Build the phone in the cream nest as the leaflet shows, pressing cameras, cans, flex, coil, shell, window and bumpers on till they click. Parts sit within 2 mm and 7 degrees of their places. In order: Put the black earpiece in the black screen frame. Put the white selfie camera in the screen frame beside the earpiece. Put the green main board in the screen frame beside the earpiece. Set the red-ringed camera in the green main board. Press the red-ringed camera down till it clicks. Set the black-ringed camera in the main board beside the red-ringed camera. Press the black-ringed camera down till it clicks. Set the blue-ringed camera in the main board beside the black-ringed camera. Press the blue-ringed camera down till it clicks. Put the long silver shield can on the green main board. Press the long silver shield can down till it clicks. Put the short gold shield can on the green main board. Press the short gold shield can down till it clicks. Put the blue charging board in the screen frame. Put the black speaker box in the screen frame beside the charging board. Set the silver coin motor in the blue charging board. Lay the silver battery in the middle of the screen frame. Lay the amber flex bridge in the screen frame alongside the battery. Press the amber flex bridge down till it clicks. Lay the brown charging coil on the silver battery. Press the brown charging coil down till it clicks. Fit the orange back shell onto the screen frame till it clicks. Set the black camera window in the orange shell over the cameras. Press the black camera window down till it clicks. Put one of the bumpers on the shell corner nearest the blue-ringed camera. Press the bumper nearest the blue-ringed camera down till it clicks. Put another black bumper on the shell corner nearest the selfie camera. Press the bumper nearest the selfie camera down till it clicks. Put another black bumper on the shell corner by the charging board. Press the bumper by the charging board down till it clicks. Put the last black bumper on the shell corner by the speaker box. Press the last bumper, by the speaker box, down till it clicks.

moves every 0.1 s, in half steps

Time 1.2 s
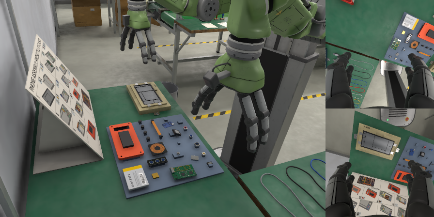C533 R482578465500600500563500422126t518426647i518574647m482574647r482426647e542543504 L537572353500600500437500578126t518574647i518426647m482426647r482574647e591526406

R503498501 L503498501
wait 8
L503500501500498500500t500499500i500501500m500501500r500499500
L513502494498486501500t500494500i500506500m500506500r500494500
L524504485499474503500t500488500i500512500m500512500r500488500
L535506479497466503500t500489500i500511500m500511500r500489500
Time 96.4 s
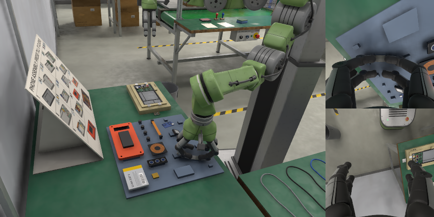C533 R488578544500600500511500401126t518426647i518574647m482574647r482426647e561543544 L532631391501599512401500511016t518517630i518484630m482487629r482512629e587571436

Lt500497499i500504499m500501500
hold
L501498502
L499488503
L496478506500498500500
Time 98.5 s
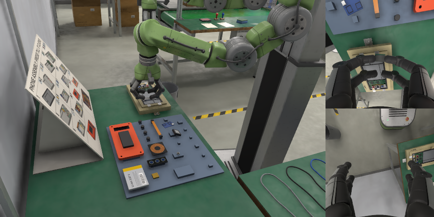C533 R488578544500600500511500401126t518426647i518574647m482574647r482426647e561543544 L490618458498599511402500481016t518516631i518484631m482488629r482512629e568569447

L493500608503486501500
L499504606503486501500
L503508601501486502500
L509510592500486500500
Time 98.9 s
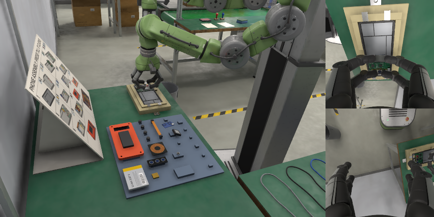C533 R488578544500600500511500401126t518426647i518574647m482574647r482426647e561543544 L490619479497599511404500471016t518516631i518484631m482488629r482512629e566570453

L511516574502488499500
L506520555503492501500
L506522534503496501500
L504518518
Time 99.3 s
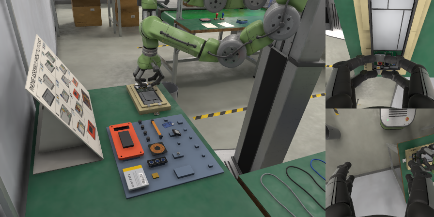C533 R488578544500600500511500401126t518426647i518574647m482574647r482426647e561543544 L491624490496599511406500466016t518516631i518484631m482488629r482512629e566570457

L504512505500498500500
hold
L502498499
L502498499503500501500
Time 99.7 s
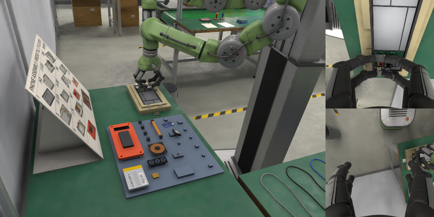C533 R488578544500600500511500401126t518426647i518574647m482574647r482426647e561543544 L491625491496599511406500466016t518516631i518484631m482488629r482512629e566571458

hold
hold
Lt500498499i500505497
hold
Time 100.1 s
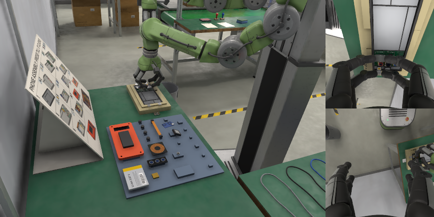C533 R488578544500600500511500401126t518426647i518574647m482574647r482426647e561543544 L491625491496599512406500465016t518516631i518484631m482488629r482512629e566571458

L501498497
hold
hold
hold
L504500499498502501500
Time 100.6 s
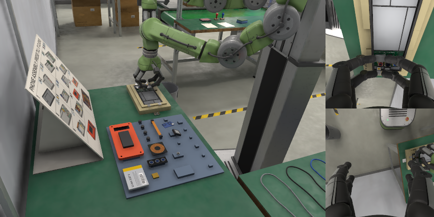C533 R488578544500600500511500401126t518426647i518574647m482574647r482426647e561543544 L491625490496599512406500466016t518517631i518485630m482488629r482512629e566571457

L504504499496502501500
hold
L502504499
hold
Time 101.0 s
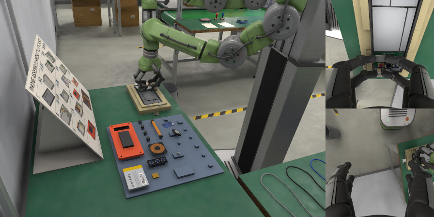C533 R488578544500600500511500401126t518426647i518574647m482574647r482426647e561543544 L491626490496599510406499466016t518517631i518485630m482488629r482512629e566571458

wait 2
Lt500498499i500502499
Lt500501500i500501500
Li500499500m500499500r500501500
Lt500502500i500498500m500498500r500502500
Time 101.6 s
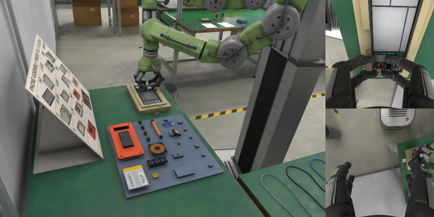C533 R488578544500600500511500401126t518426647i518574647m482574647r482426647e561543544 L491626490496599510406499466017t518518631i518484630m482488629r482512629e566571458

Lt500503500i500497500m500496500r500504500
Lt500501500m500495501r500505501
hold
Lr500503501
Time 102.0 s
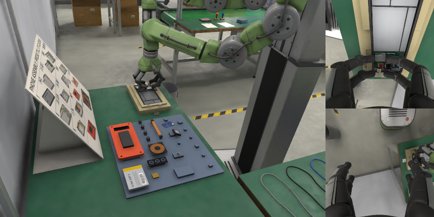C533 R488578544500600500511500401126t518426647i518574647m482574647r482426647e561543544 L491626490496599510406499466021t518519631i518482631m482483630r482517630e566571458

L503496497498500501500
L506490492497500499500m500499501
L508490480492500496500
L512494466487498494500
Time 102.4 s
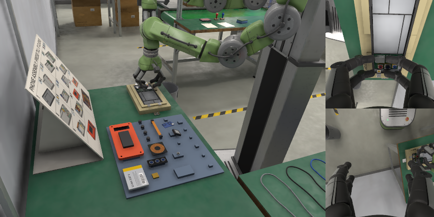C533 R488578544500600500511500401126t518426647i518574647m482574647r482426647e561543544 L492624487497600506406499466021t518519631i518482631m482482631r482518630e566571458

L513500464485498495500
L511502471488500496500
L509504482492500496500
hold
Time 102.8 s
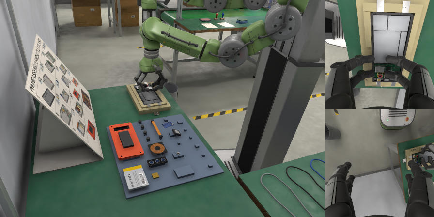C533 R488578544500600500511500401126t518426647i518574647m482574647r482426647e561543544 L494625482500600499406500466021t518519631i518482631m482482631r482518630e567570457

L501498497
hold
L502498499
Lt500494500i500505500m500505500r500496501
L502500499
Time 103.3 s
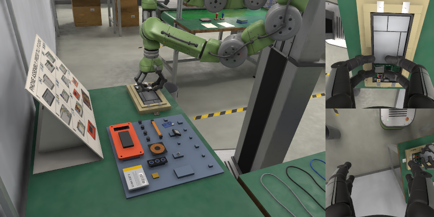C533 R488578544500600500511500401126t518426647i518574647m482574647r482426647e561543544 L494625482500600499406500466016t518516631i518484631m482484631r482516631e566570457

Li500505500m500505500r500495500
Lt500497500i500505500m500505500r500495500
L502500499t500497500i500505500m500505500r500495500
Lt500497500i500505500m500505500r500495500
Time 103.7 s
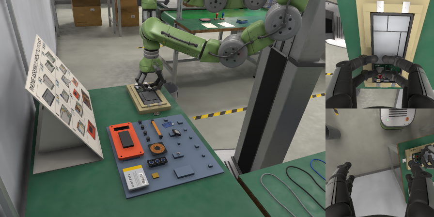C533 R488578544500600500511500401126t518426647i518574647m482574647r482426647e561543544 L494625482500600499406500466005t518511631i518490631m482490631r482510631e566570457

L502502499t500496500i500505500m500505500r500495500
Lt500496500i500505500m500505500r500495500
L504506499t500496500r500496500
L504510499t500499499i500502499m500502499r500498499
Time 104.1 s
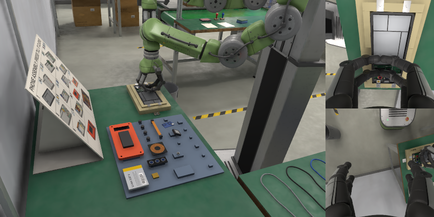C533 R488578544500600500511500401126t518426647i518574647m482574647r482426647e561543544 L494626482500600499406500466000t518508631i518494631m482494632r482507632e566570457

L508516497t500498498i500504498m500505497r500495497
L509522497
L509526495i500504498
L509526495
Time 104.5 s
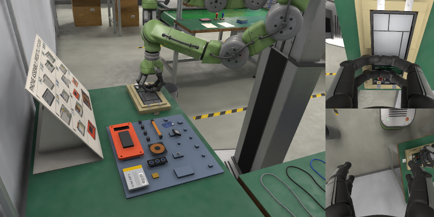C533 R489578544500600500511500401126t518426647i518574647m482574647r482426647e560543544 L494627482499600500406499466000t518507631i518495631m482494629r482506629e567571457

L509524495
L509524495
L507516495r500496500
L503500497m500504501
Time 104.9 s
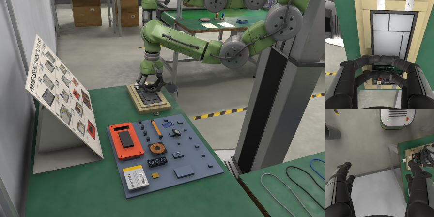C533 R489578544500600500511500401126t518426647i518574647m482574647r482426647e560543544 L494627482499600501406499466000t518507631i518495631m482494628r482506628e567571457

L501488497
L499480498i500503498m500503500
L502474499
L504474499m500503498r500497498
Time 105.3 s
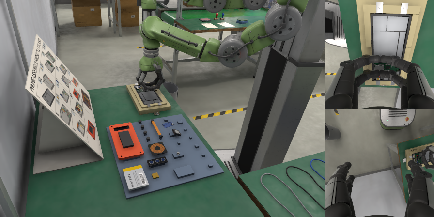C533 R488579544500600500511500401126t518426647i518574647m482574647r482426647e561543544 L494624482500600499406500466000t518507631i518495630m482494631r482507630e566570457

L504480499
hold
hold
Li500502498
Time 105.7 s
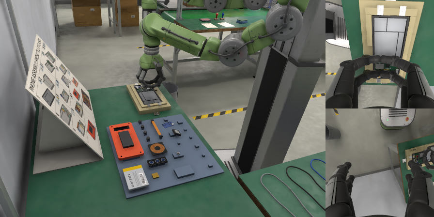C533 R488578544500600500511500401126t518426647i518574647m482574647r482426647e561543544 L494622482500600499406500466000t518507631i518495630m482494630r482507630e566569457

Lm500502498
L502494493500502500500t500500499i500501499m500501499r500498499
L504488482501504502500t500503500i500497500m500497500r500503500
L505486465501510504500t500506500i500493500m500492500r500507500
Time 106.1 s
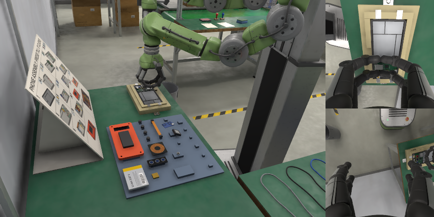C533 R488578544500600500511500401126t518426647i518574647m482574647r482426647e561543544 L494620480499600499405499468000t518509630i518493630m482492630r482508630e567569457

L506486445503514503500t500506500i500492500m500491500r500508500
L507488423503520503500m500494500
L510492406504526505500
L510496395505528507500
